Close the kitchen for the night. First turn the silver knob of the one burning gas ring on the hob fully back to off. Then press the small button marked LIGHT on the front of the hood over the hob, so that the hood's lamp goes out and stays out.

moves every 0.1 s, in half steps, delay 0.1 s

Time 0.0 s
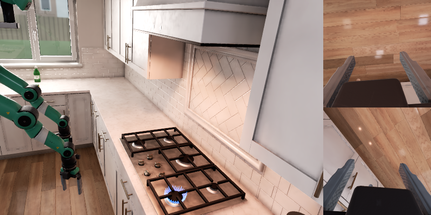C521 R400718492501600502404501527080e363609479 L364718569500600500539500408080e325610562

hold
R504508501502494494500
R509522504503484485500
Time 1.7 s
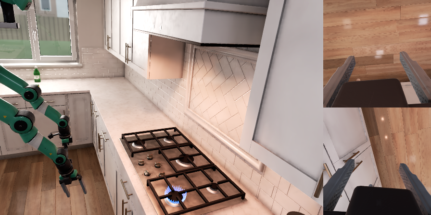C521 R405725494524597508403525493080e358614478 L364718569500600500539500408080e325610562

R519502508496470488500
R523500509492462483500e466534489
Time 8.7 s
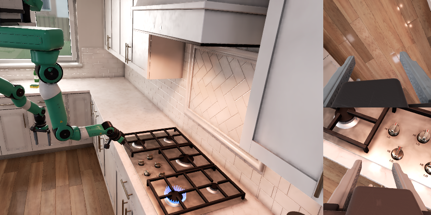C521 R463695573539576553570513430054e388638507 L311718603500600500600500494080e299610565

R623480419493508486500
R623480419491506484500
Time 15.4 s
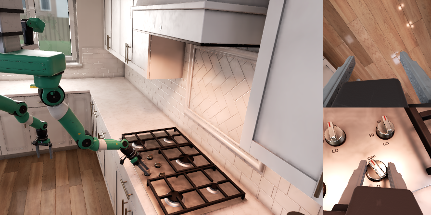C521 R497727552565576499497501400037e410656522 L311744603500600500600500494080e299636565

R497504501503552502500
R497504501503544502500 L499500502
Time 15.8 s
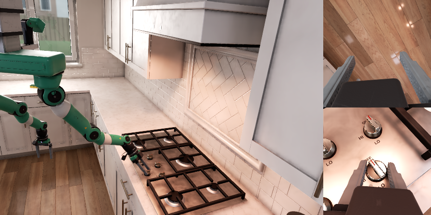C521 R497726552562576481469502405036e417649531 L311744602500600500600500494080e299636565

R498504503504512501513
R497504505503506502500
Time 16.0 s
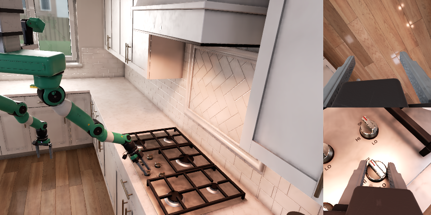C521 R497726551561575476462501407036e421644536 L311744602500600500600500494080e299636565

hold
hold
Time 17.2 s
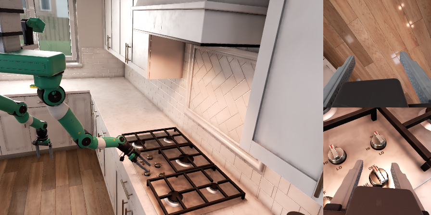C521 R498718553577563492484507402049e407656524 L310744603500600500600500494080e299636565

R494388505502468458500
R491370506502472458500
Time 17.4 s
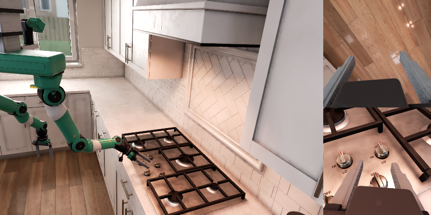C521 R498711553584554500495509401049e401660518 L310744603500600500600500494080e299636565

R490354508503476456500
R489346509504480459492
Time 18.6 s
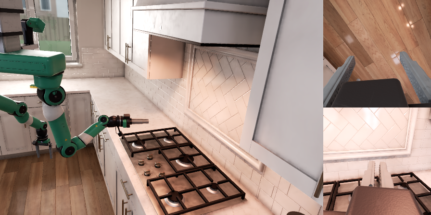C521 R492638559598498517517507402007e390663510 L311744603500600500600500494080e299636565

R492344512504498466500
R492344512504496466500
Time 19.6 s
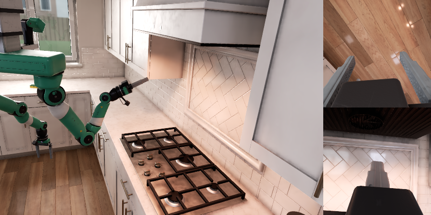C521 R489575563587456522526504404000e408655527 L311744603500600500600500494080e299636565

R481348499508490471500
R481348496505490472500
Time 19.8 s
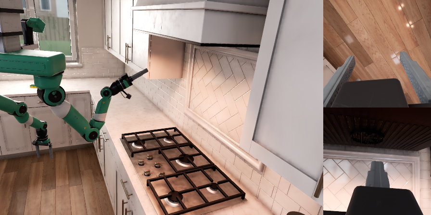C521 R487563563583448523529504404000e414651531 L311744603500600500600500494080e299636565

R480348494505490475500
R480348491505490475500
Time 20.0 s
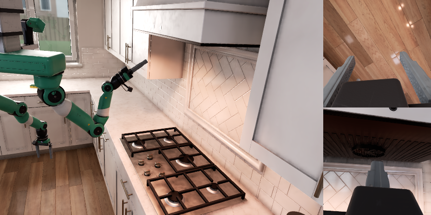C521 R486551563578442524532503405000e420645534 L311744603500600500600500494080e299636565

R480348491504490476500
R481354489506490477500
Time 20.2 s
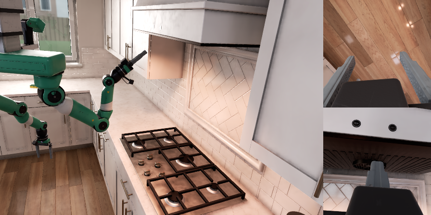C521 R484538562573436525534502406000e426639538 L311744603500600500600500494080e299636565

R482374490504490481500
R487400491503492485500
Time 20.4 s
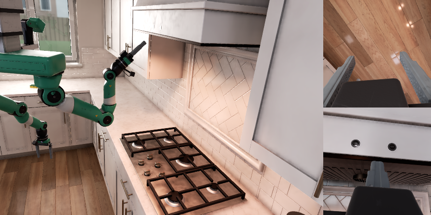C521 R483526561568432526537501407000e432631540 L311744603500600500600500494080e299636565

R492440494
R495470497
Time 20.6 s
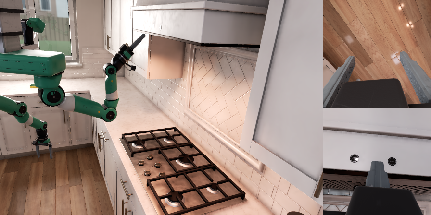C521 R482518560565429527539500408000e436624541 L311744603500600500600500494080e299636565

R498490499
hold
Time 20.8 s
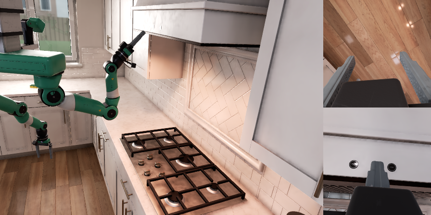C521 R481516560564428527539500408000e438621541 L311744603500600500600500494080e299636565

hold
hold
R516492491499500502500
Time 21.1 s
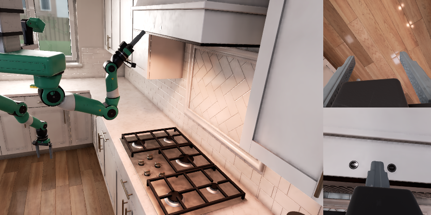C521 R481516560564428527539500408000e438621541 L311744603500600500600500494080e299636565

R533480484499498504500
R556470475497498508500
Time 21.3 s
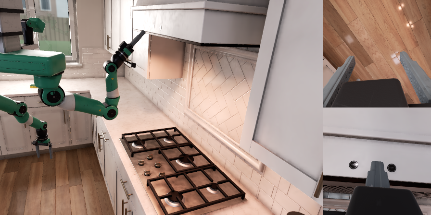C521 R482516560564428527539500408000e438621541 L310744603500600500600500494080e299636565

R568464474496498509500
R572468479
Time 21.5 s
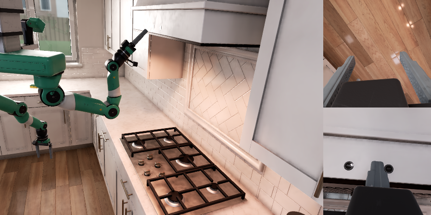C521 R486514558565429528540500408000e441618539 L311744603500600500600500494080e299636565

R568474489498500506500
R553486497499500504500
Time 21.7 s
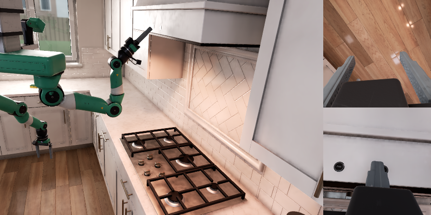C521 R492511556567431529540500408000e445614536 L311744603500600500600500494080e299636565

R537494503
R523498506499500502500
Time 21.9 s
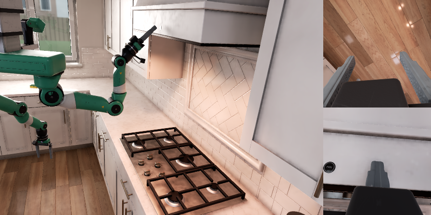C521 R497509556567432529540500408000e447611534 L311744603500600500600500494080e299636565

R514500505
R509500504
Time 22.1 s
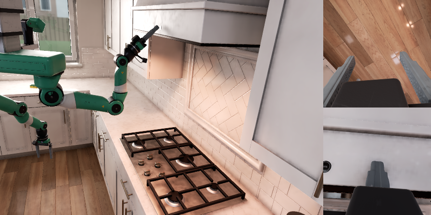C521 R499509556568433529540501408000e447610534 L311744603500600500600500494080e299636565

R506500502
R505500503
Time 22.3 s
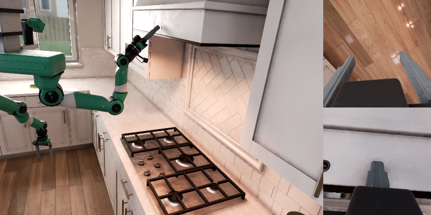C521 R500509557568433530540500408000e447610533 L311744603500600500600500494080e299636565

R505500503
R505500503
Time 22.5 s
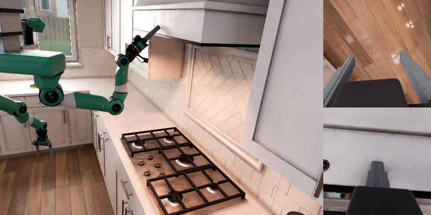C521 R500509557568433530540500408000e447610533 L311744603500600500600500494080e299636565

R506500502
hold
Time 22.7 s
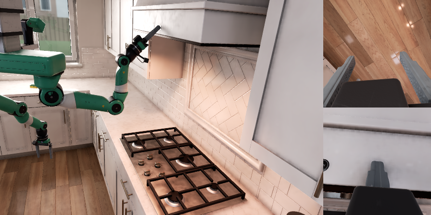C521 R501509557568433530540500408000e447610533 L311744603500600500600500494080e299636565

hold
hold
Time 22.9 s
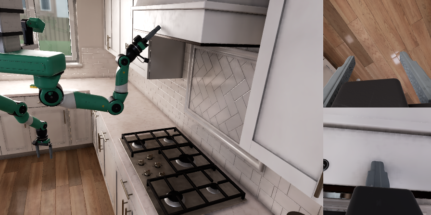C521 R501509557568433530540500409000e447610533 L310744603500600500600500494080e299636565

R494500498
R481502492
R456510482500500500500
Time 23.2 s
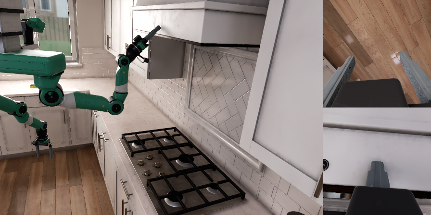C521 R500509557568433530540500408000e447610533 L311744603500600500600500494080e299636565

R436520473502500497540
R422538466503500492540
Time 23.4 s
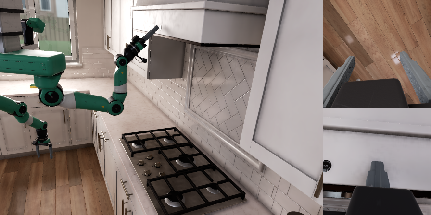C521 R497509555568433530540500408000e447611533 L311744603500600500600500494080e299636565

R417554463505500489540
R420572465504500491540
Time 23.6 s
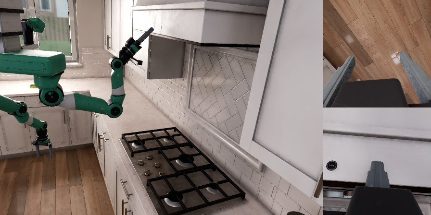C521 R491512553566431529540500408005e446614533 L311744603500600500600500494080e299636565

R428582468503500492540
R442578475502500494540
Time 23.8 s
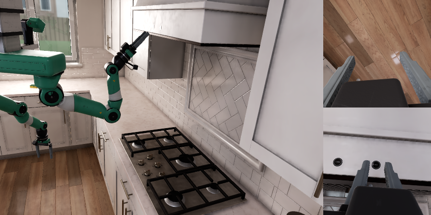C521 R484518550565429528540500408033e443621532 L311744603500600500600500494080e299636565

R459566482502500494539
R475542490
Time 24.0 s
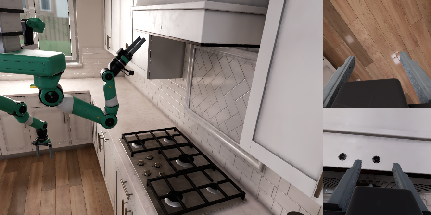C521 R479525548564428528540500408062e439629530 L310744603500600500600500494080e299636565

hold
R496506499501500498500
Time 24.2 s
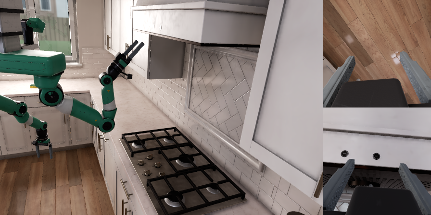C521 R477528547563427528540500408080e436634529 L310744603500600500600500494080e299636565

hold
hold
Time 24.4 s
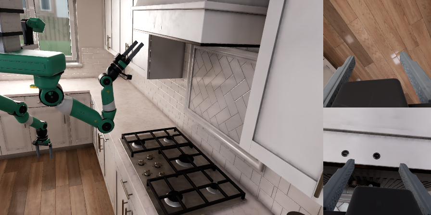C521 R477529547562427527540500408080e435635528 L311744603500600500600500494080e299636565

hold
hold
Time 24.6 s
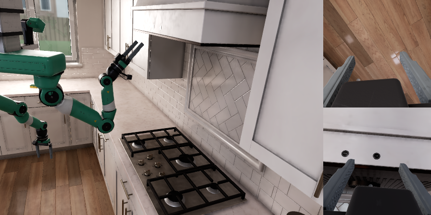C521 R477529547562427527540500408080e435635528 L311744603500600500600500494080e299636565

hold
hold
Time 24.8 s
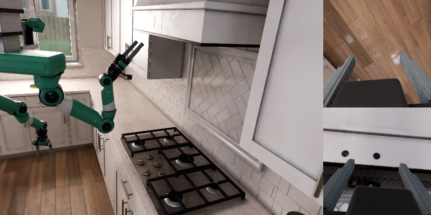C521 R477529547562427527540500408080e435635528 L311744603500600500600500494080e299636565

hold
hold
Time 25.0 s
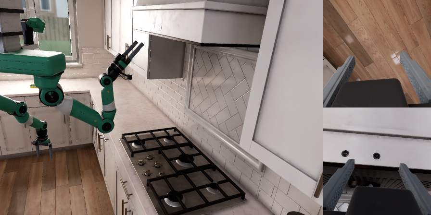C521 R477529547562427527540500408080e435635528 L311744603500600500600500494080e299636565

hold
hold
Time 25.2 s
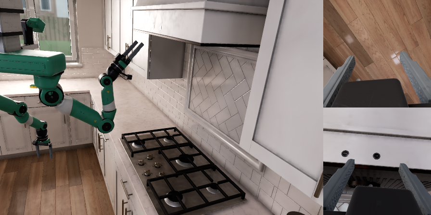C521 R477529547562427527540500408080e435635528 L311744603500600500600500494080e299636565

done
